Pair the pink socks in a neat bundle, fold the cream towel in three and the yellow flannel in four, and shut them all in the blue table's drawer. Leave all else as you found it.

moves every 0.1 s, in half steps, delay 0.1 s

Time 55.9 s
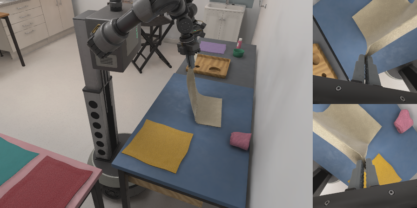C536 R547635509523597496559483422007e507541461 L559635568523597495413518453004e545543628

R399598520508502540500e541558496 L402598528511500541500
R399596520508500540500 L402598528511500541500e545580490
R398598518508500540500 L401596526510500539500
R398596518506500540500 L403594525510500539500
R399596520506500540500 L402594528510500539500
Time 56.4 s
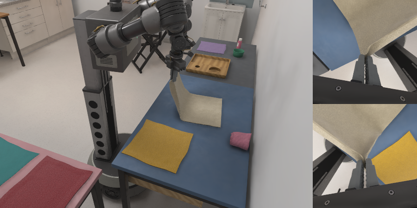C536 R524658514493600502561506421006e516555460 L537657573493600501412494453004e555559626

R399592520506500540500 L402594528511500541500
R404588518508500538500e537598503 L405588526510502539500
R434558512505500526500 L435560520508502527500
R465528504
R487504499500500504500 L489506506501500504500
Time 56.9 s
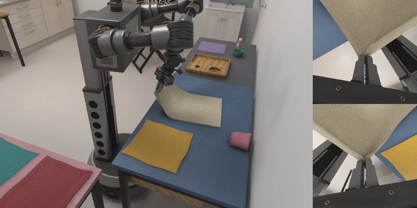C536 R506676518468594508557526422006e525575461 L519675577467594507416475453004e562580623

R491500499 L493500505
hold
L498500505
hold
hold
